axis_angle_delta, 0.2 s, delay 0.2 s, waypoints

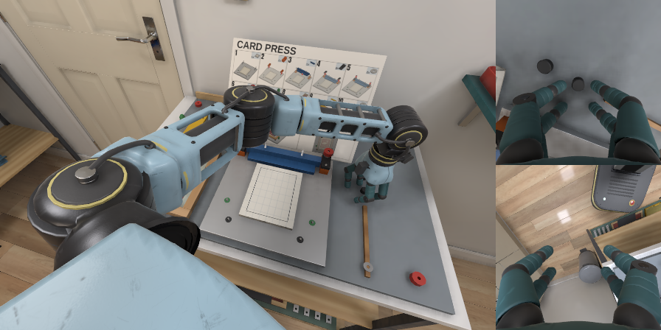R 335 -325 152, 0 1 -100, -13 99 1, 70, tips 19 -43 131, 19 43 131, -19 43 131, -19 -43 131. L 556 93 27, 0 0 -100, -50 -87 0, 33, tips 19 25 131, 19 -24 131, -19 -25 131, -19 24 131. Base. Head 47 50. Camera 105 55 535, 44 47 -77, 73 -68 0

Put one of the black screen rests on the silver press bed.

right position: 0.0 0.1 0.0; rotation: -0.99 0.16 0.02 0.1; gripper: 7.0; thumb: 0.0 0.0 0.0; index: 0.0 0.0 0.0; middle: 0.0 0.0 0.0; ring: 0.0 0.0 0.0
left position: 0.0 0.0 -0.2; rotation: -0.28 -0.87 -0.39 0.1; gripper: 1.0; thumb: 0.0 -1.4 -0.1; index: 0.0 1.6 -0.2; middle: 0.0 1.6 -0.2; ring: 0.0 -1.5 -0.2
base: 0.0 0.0 0.0
